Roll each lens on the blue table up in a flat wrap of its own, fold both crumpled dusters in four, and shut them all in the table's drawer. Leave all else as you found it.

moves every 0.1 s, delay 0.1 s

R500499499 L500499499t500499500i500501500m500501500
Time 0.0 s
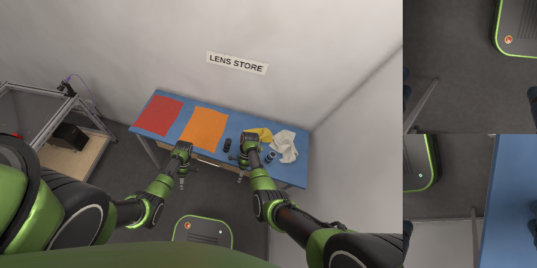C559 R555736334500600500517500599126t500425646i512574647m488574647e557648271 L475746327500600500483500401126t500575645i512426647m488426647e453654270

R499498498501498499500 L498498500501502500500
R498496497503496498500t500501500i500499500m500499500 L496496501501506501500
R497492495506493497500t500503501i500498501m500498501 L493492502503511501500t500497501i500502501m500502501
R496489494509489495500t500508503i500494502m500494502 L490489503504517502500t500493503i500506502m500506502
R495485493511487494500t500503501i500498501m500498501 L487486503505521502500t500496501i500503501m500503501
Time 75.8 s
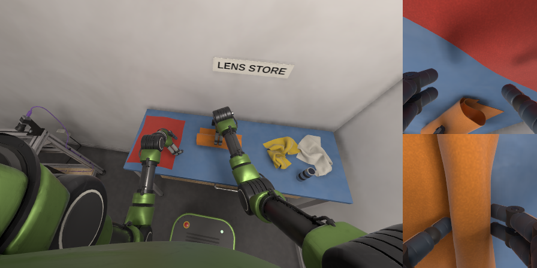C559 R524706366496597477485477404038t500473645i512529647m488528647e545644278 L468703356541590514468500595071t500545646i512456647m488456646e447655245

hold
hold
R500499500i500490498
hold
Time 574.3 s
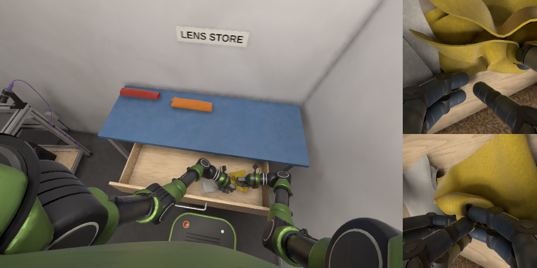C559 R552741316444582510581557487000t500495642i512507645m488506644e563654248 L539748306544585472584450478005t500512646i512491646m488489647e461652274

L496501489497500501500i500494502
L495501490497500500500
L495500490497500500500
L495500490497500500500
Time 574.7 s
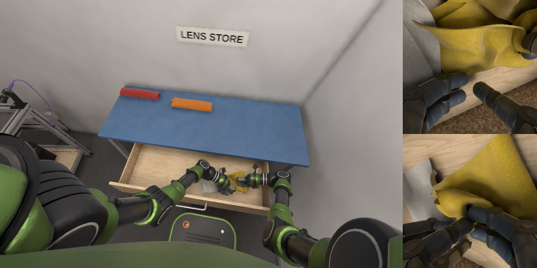C559 R552741316444582510581557487000t500495642i512507645m488506644e563654248 L538748304543585469584450479005t500512646i512490646m488489647e460653272

L495500489497500501500i500493503
L495501489497500501500
L495501490497500501500i500493503
L496501492
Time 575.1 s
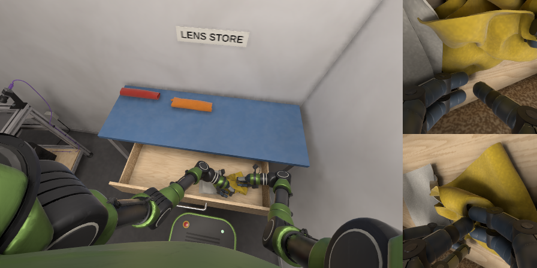C559 R552741316444582510581557487000t500495642i512507645m488506644e563654248 L537748301543584467584450481005t500512646i512490646m488489647e459653271

L497501494498500500500
hold
Li500492503
hold
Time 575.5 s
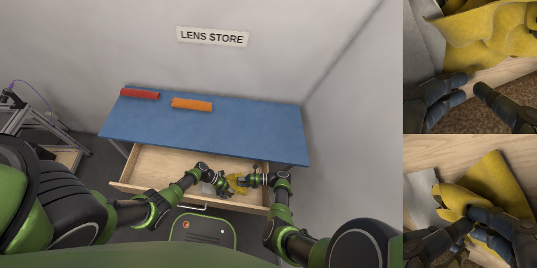C559 R552741316444582510581557487000t500495642i512507645m488506644e563654248 L536748299543584466584449482005t500512646i512490646m488489647e458653270

hold
hold
hold
hold
Li500492503
hold
Li500491503
hold
hold
hold
hold
hold
hold
hold
Li500490503
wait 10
Li500490503
hold
hold
hold
hold
Li500489503
hold
hold
hold
hold
hold
L498498498
L498494498500500500500
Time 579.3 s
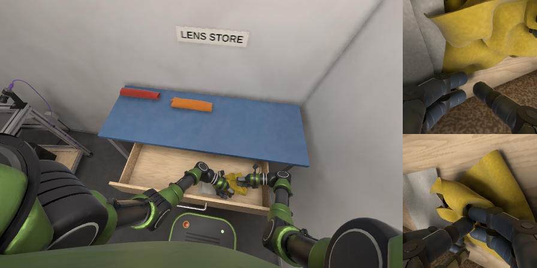C559 R552741316444582510581557487000t500495642i512507645m488506644e563654248 L537748299543583465584449482006t500512646i512489647m488489647e458653270

L497488499501500500500
L495483501502500500500i500492502
R499499499499499498500 L492481504504498500500
R498498498499499497500 L488482506505496500500t500501500i500503499m500499500
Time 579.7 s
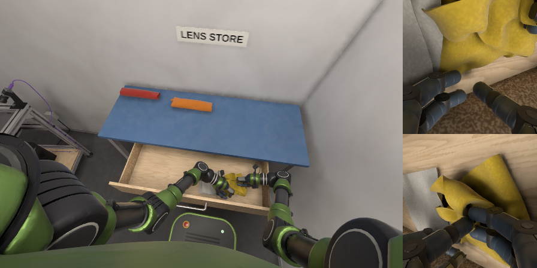C559 R552741316444582510581557487000t500495642i512507645m488506644e563654248 L536745299543584466584450482010t500512646i512480649m488489647e456654267

R497497497499499496500 L485484508505495501500i500507498
R497497497500499497500 L483487509504494501500t500501500i500508498m500499500
R496497496500499497500 L481489510504495501500i500505498m500499500
R496497496500498497500 L480491510504495501500
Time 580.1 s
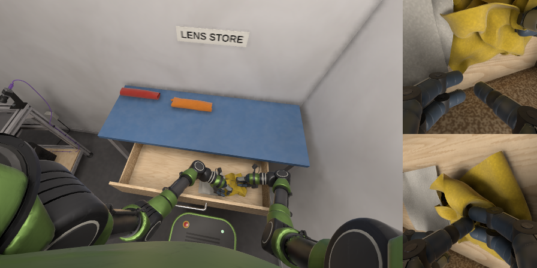C559 R552741315446584508583554487000t500495642i512507645m488506644e562654247 L532740302543586472585451483009t500513646i512485648m488488647e451655260

R495497495500498497500 L480492510504495500500
R495497495500498497500 L480493509504495501500t500501500m500499500
R494498494499499496500 L480493510504495500500
R494499494499498495500 L479493509505495501500t500501500i500499500m500499500
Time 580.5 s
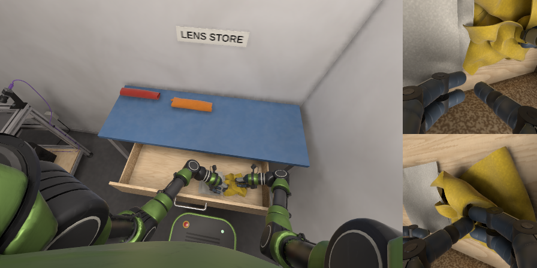C559 R551740314449586507585552489000t500495642i512507645m488506644e560655244 L526737305544587478587452486009t500513646i512487646m488488647e447655255

R492499493498498494500 L479494510505494500500t500501500m500499500
R491500492498497493500 L479494509505494500500t500501500m500499500
R489501490497497493500 L479495509505494499500i500499500
R488501488497496492500 L478495508505494500500t500501500i500498500m500499500
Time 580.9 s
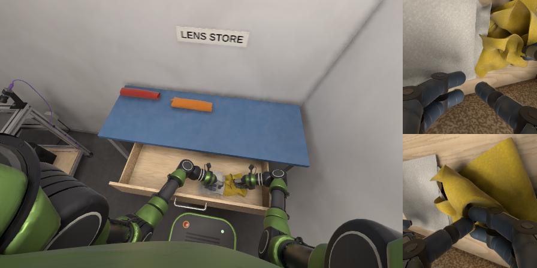C559 R549740312454589504588547490000t500495642i512507645m488506644e558655241 L520736309545588485587453489011t500515646i512487646m488487647e445655250

R486501486497496492500 L478496508506494500500t500501500m500499500
R485502485496496491500 L479495508506494500500i500499500
R484504485496496490500 L481496508505494500500
R485507484496495489500 L483497507503495500500
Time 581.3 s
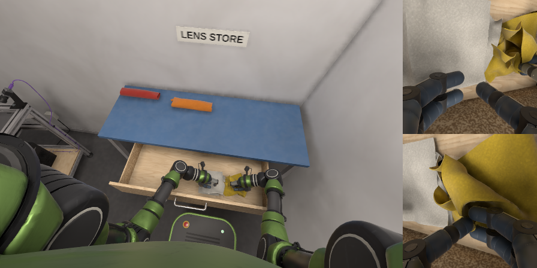C559 R545741309462592499592538492000t500495642i512507645m488506644e556655236 L513734312546588493588453491013t500516646i512485647m488486647e443655245

R486510485497495489500 L486498506502496500500
R487512485497495490500 L489498505501497500500
R489512488498496492500 L492498504
R492509491499497494500 L495499502500498500500
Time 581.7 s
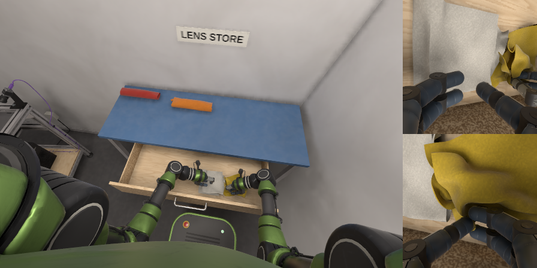C559 R541743304473596494596527495000t500495642i512507645m488506644e555655232 L509733314547588497588453494013t500516646i512485647m488485647e443654243

R496506494
R498503496
hold
hold
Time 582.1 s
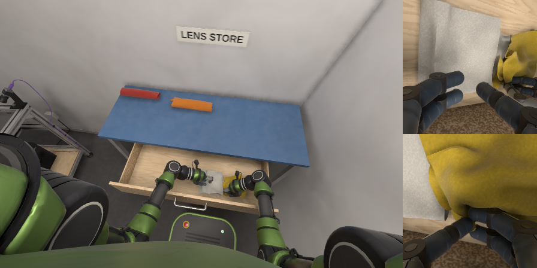C559 R539746302478597492598522498000t500495642i512507645m488506644e555655231 L507733315547588498588453496013t500516646i512485647m488485647e443654242

hold
R499500499500500501500 L504501501
L508502503501499500500i500501500
R498501499501501503500 L516505506502499500500
R498501499501501504500 L521506508503499499500t500499500m500501500
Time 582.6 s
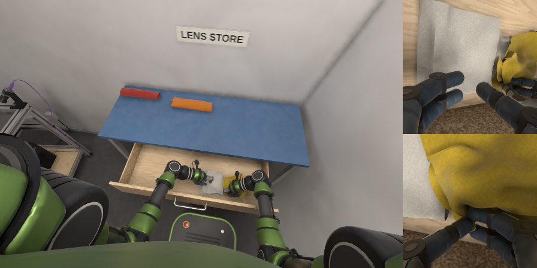C559 R539746302477597492597523498000t500495642i512507645m488506644e555655231 L508734315547588498588453496013t500516646i512485646m488485647e443654243

R498502499502502505500 L525508510504498499500i500501500
R498502499502501505500 L526508510504498499500
R498502499502501505500 L527509510504498499500t500499500i500501500m500501500
R497502498502501505500 L527508511504498499500
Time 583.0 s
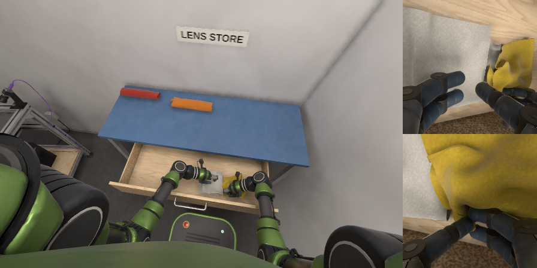C559 R538747302473596494596527497000t500495642i512507645m488506644e555655231 L515736318547588502588453496012t500515646i512486646m488486647e444655247

R497502498502501505500 L527509510504498499500i500501500m500501500
R498503498502501504500 L527508511
R498503499502501504500 L527509510503499499500
R498503499502501504500 L527509511503499499500t500499500m500501500
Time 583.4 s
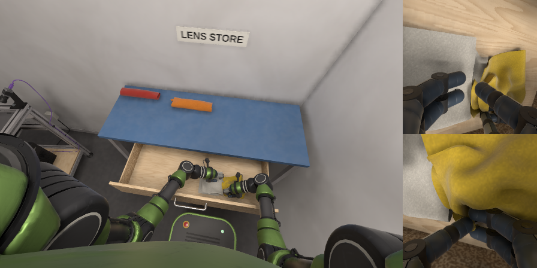C559 R538747301468595496595532496000t500495642i512507645m488506644e555655231 L524739321548588506588452496010t500514646i512487646m488487647e446655253

R498503499502501504500 L527509510503499499500i500501500
R498504499502501503500 L526509510503499499500
L522507509
R498503499501501502500 L516505506502499500500
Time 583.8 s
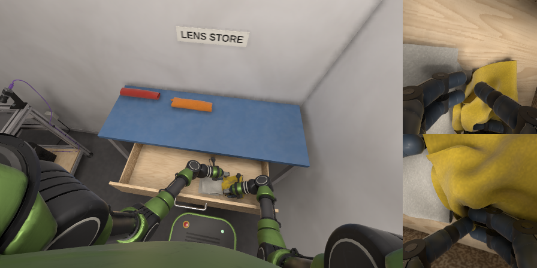C559 R537748301464593499593536496000t500495642i512507645m488506644e555655232 L532742325549587509587452495009t500513646i512488646m488488647e450655260

L509503503
L505501501
hold
hold
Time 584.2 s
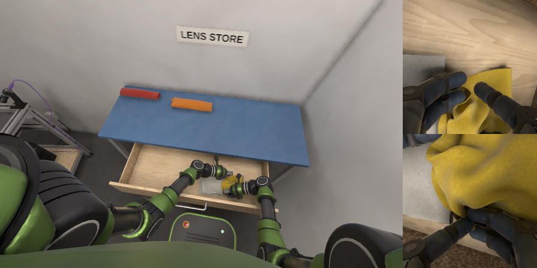C559 R537748301462593500593537496000t500495642i512507644m488506644e555655232 L536743327549587511587452495008t500513646i512488646m488488647e453655263

hold
L498498501500498500500
L496496501500495499500
L494493502500490498500
L494490502500486498500
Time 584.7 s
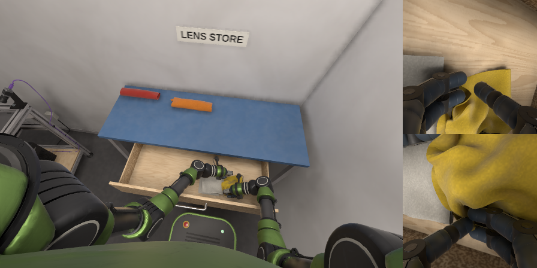C559 R537748301462593500593538496000t500495642i512506644m488506644e555655232 L536743327548587512587452497008t500513646i512488646m488488647e453655263

L497488502500487498500
L501487501500490499500
L506488500
L510491499
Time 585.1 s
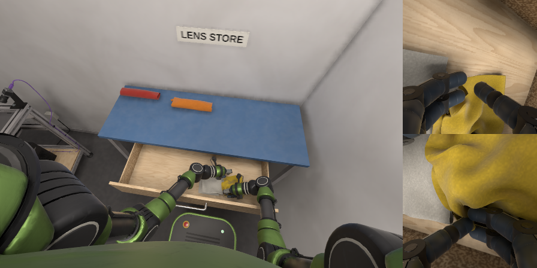C559 R537748301462593500593538496000t500495642i512506644m488506644e555655232 L535740328548586518586450508008t500513646i512488646m488488647e449655258

L513495498
L514497497
L512499497
L509499498
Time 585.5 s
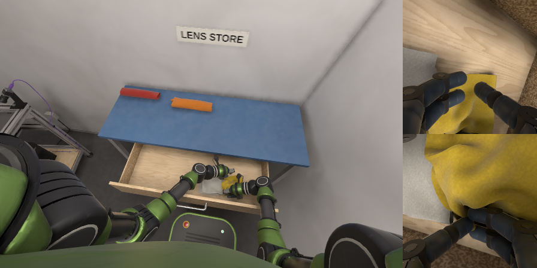C559 R537748301462593500593538496000t500495642i512506644m488506644e555655232 L539738328548586519586450510008t500513646i512488646m488488647e450655258

hold
hold
hold
hold
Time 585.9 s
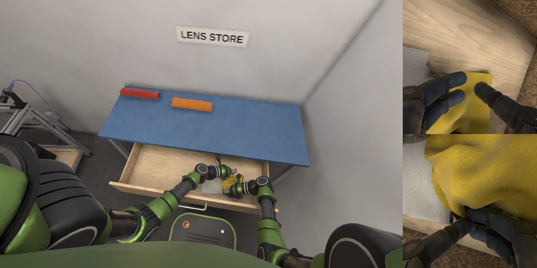C559 R537748301462593500593538496000t500495642i512506644m488506644e555655232 L541738328548586519586450510008t500513646i512488646m488488647e450655259

L500502499
L500505498
L501508498
L501511498
L501513498
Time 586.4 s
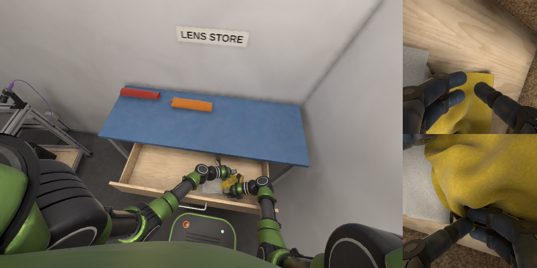C559 R537748301462593500593538496000t500495642i512506644m488506644e555655232 L541739327548586519586450510008t500513646i512488646m488488647e451655259

L500515498
L500515498
L499514498
L500512499
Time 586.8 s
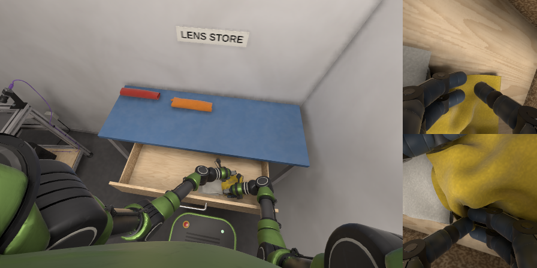C559 R537748301462593500593538496000t500495642i512506644m488506644e555655232 L541744327548586519586450510008t500513646i512488646m488488647e453655262

L499509498
hold
L500502499
hold
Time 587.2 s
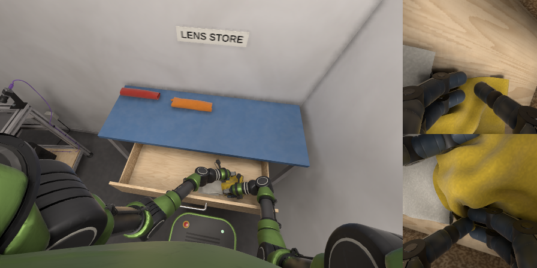C559 R537748301462593500593538496000t500495642i512506644m488506644e555655232 L541747327548586519586450510008t500513646i512488646m488488647e454655263

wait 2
L499501500
L500501502
L500501504
L501500506
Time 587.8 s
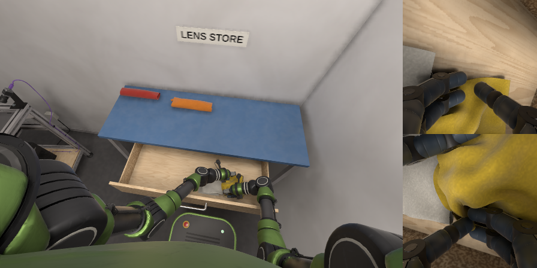C559 R537748301462593500593538496000t500495642i512506644m488506644e555655232 L541747327548586519586450510008t500513646i512488646m488488647e455655264

L500500506
L500500507
L500500507
L501500508
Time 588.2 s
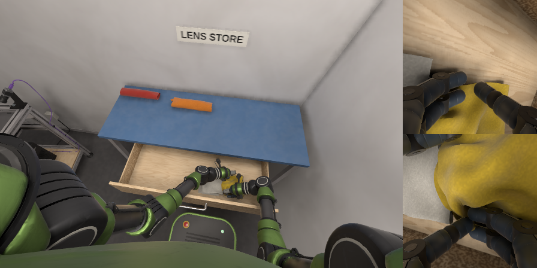C559 R537748301462593500593538496000t500495642i512506644m488506644e555655232 L542747329548586519586450510008t500513646i512488646m488488647e456654265

L501499508
L501500507
L500500505
L500499504
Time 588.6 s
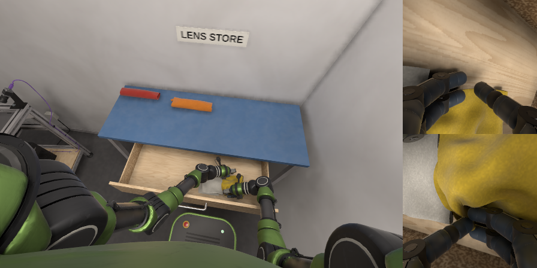C559 R537748301462593500593538496000t500495642i512506644m488506644e555655232 L542748331548586519586450510008t500513646i512488646m488488647e457654268

hold
hold
hold
hold
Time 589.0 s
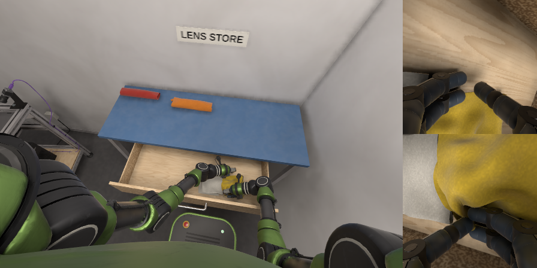C559 R537748301462593500593538496000t500495642i512506644m488506644e555655232 L542747332548586519586450510008t500513646i512488646m488488647e458654268

Rt500510496i500492497m500492497 L500497500
R498501499t500502499i500498499m500499499 L499494499
Rt500491503i500507502m500508502 L498489499
R497500499t500489503i500508502m500509502 L496486498
R497500499t500484503i500514503m500514502 L493485497499501500500
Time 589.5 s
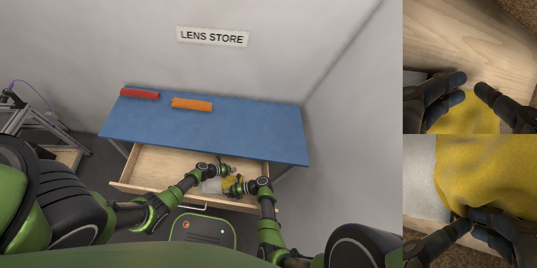C559 R536748301462593500593538496000t500491644i512507644m488509645e555655232 L542746332548586519586450510008t500513646i512488646m488488647e457654267

R497499499t500492501m500506501 L489486496498503500500
R497500499t500493500i500518503m500507500 L487488496498505501500
Rt500497500i500518503 L484491495498505501500
R498500500i500519503 L483494496498505501500
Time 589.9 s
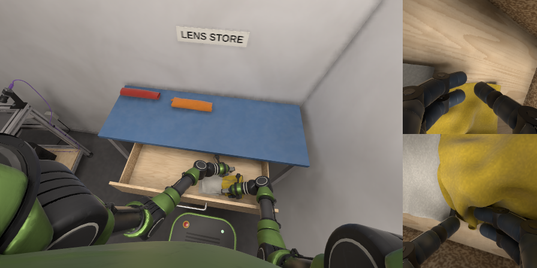C559 R536748301462593500593538496020t500479645i512514644m488519647e555655231 L539742331548586516586450508008t500513646i512488646m488488647e454655264

R498500500i500518504 L482495496498504501500
R498500499i500518504 L482496496498504501500
R498501499i500517504 L483496497
Ri500517504 L485497497499503501500
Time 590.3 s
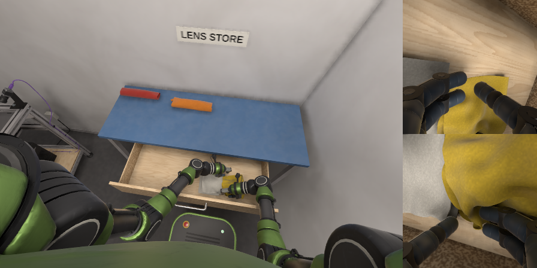C559 R535747302462593500593538496025t500478645i512519644m488521646e555655231 L534740330548587512587451505008t500513646i512488646m488488647e451655262

Ri500517505 L488498498
L493499498499502500500
hold
hold
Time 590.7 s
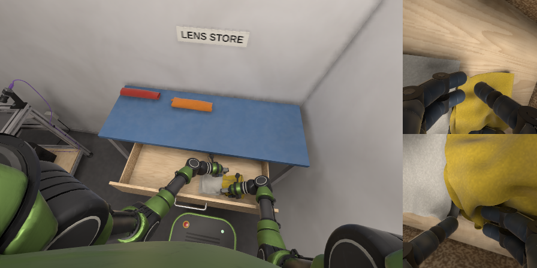C559 R535747302462593500593538496025t500478645i512520645m488521646e555655231 L530740330548587510587452504008t500513646i512488646m488488647e450655260

Ri500517505
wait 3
Ri500518504
hold
L501500500
Ri500519504
hold
hold
R500501499 L495498499
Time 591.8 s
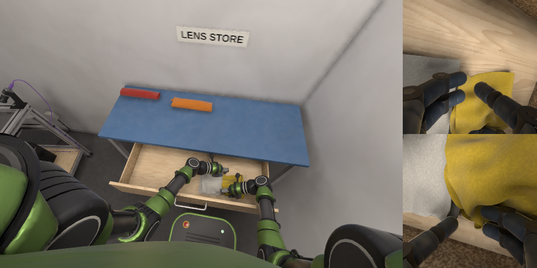C559 R535747302463593500593537496025t500478645i512520646m488521646e555655231 L530740330548587510587452503008t500513646i512488646m488488647e450655260

R500499499 L489497498499501500500
R500496500499500499500i500520504 L481494496498502501500
R501494500i500519504 L475492495497503501500
R502491501499500498500 L471491494497503501500
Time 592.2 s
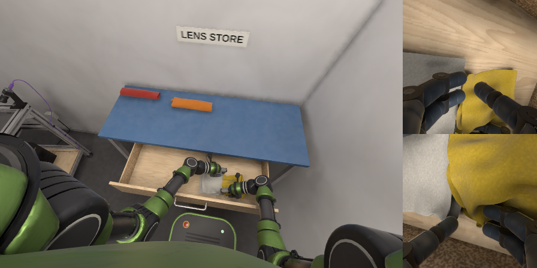C559 R535746302463593500593537496027t500478645i512524648m488521646e555655230 L527739329548587508588452503008t500513646i512488646m488488647e449655259

R503489501499500498500i500513502 L469491494496504501500
R504488502i500508501 L469491494496504501500
R505487503499500498500i500501500 L468491494496504501500
R508486503499501499500i500494499 L468490495497503502500
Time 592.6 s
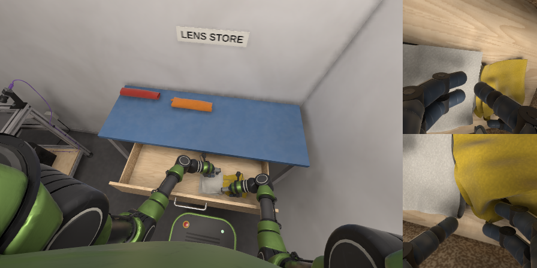C559 R536743302465594499593535495033t500478645i512537650m488521646e554655229 L518736327547588503588453501008t500513646i512488646m488488647e447655255

R511484502500502500500i500487497 L468490495499503502500
R516484502501503501500i500487497 L469490496500503503500
R521484502502504501500i500490497 L470490496500502503500
R526485502502504501500 L471491497500502503500
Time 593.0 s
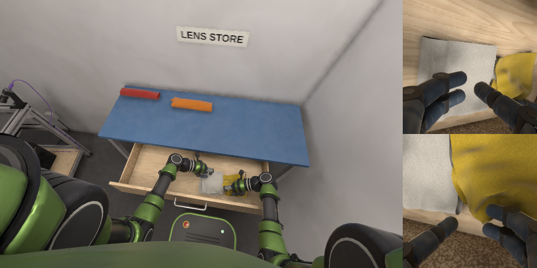C559 R541738303465593500593535493027t500478645i512523647m488521646e553655228 L507733326545589500589455499008t500513646i512488646m488488647e446655250

R529486502 L473492497500502503500
R530486502501503501500 L476493498500502503500
R531487501 L478493498
R531488501501503501500 L480493498500502502500
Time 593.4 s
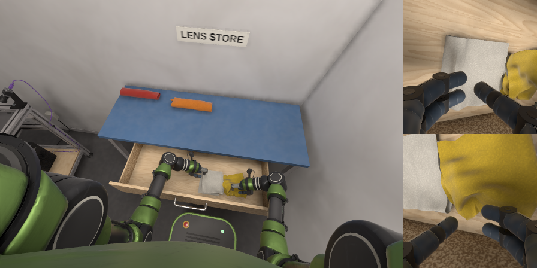C559 R548734304463593503593537491026t500478645i512521646m488521646e553655228 L499731325543590500590457497008t500513646i512488646m488488647e446655248

R530488501 L481494498500502502500
R526490500501502500500 L485495498
R520492500 L489496499500501502500
hold
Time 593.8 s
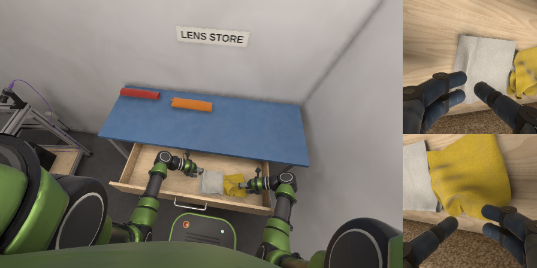C559 R557730305463593505592538489026t500478645i512521646m488521646e553655231 L494729325542591499591458496008t500513646i512488646m488488647e446655246

hold
hold
hold
hold
R497501499500498498500
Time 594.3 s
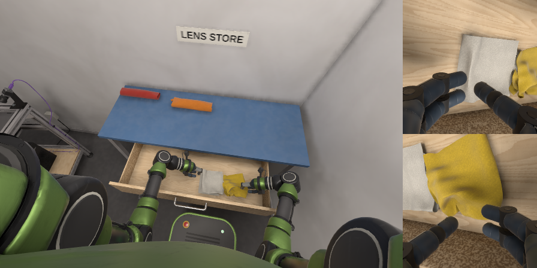C559 R559730305463593505592537489026t500478645i512521646m488521646e553655231 L493729325540591499591460496008t500513646i512488646m488488647e446655246

R493502499500496496500t500498500i500501500m500501500
R487504498500493492500
R482506497500490490500t500497500i500502500m500502500
R479508497500488487500m500502500
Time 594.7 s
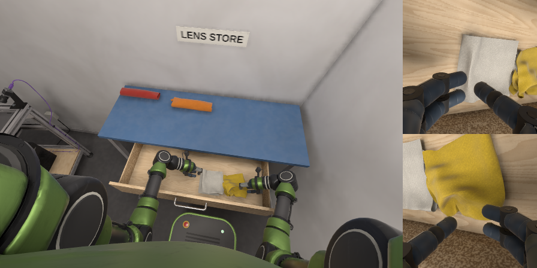C559 R557731304467595503594533493028t500476645i512522646m488522646e553655231 L493729325540591499591460496008t500513646i512488646m488488647e446655246

R479511497501486486500t500498500i500503500m500503500
R480513496501485485500
R483515495501484485500
R486517495501486486500
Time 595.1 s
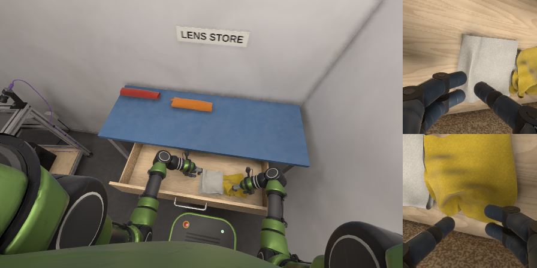C559 R551734304482598499598518507033t500474646i512525647m488525647e553655228 L493729325540591499591460496008t500513646i512488646m488488647e446655246

R490519495501488488500
R492521495502490490500
R494522495502491492500
R496523496502493494500
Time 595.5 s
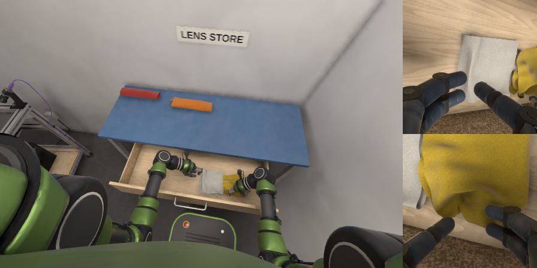C559 R548740302495600499598505520034t500474646i512525647m488525647e554655227 L493729325540591499591460496008t500513646i512488646m488488647e446655246

R498522497501495496500
R499519498
R500514499
R500508499
